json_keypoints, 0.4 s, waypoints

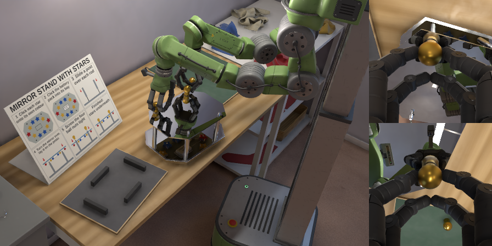R 445 79 151, 0 3 -100, 100 0 0, 25, tips 18 -21 147, 18 21 146, -18 7 142, -18 -7 142. L 492 256 151, 2 3 -100, -16 -99 -4, 25, tips 19 20 146, 18 -21 147, -18 -7 142, -18 7 142. Base. Camera 8 1484 1172, 23 -74 -64, -93 -36 8
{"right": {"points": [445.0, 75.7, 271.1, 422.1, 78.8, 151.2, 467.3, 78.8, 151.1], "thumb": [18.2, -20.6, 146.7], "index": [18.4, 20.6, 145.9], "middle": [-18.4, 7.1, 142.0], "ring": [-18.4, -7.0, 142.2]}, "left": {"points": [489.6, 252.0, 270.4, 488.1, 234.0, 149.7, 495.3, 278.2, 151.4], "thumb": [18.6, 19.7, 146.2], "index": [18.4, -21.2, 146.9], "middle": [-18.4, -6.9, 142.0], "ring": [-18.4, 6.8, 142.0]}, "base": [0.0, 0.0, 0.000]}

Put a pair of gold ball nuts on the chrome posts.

{"right": {"points": [444.0, 75.5, 271.4, 418.5, 80.7, 151.6, 468.6, 76.3, 151.3], "thumb": [18.1, -23.7, 147.0], "index": [18.4, 23.9, 146.1], "middle": [-18.4, 10.1, 142.2], "ring": [-18.4, -10.0, 142.4]}, "left": {"points": [489.4, 253.1, 270.4, 485.5, 233.4, 149.5, 497.6, 281.8, 151.6], "thumb": [18.6, 23.3, 146.4], "index": [18.4, -24.0, 146.9], "middle": [-18.4, -10.0, 142.1], "ring": [-18.4, 9.8, 142.1]}, "base": [0.1, 0.2, 0.000]}
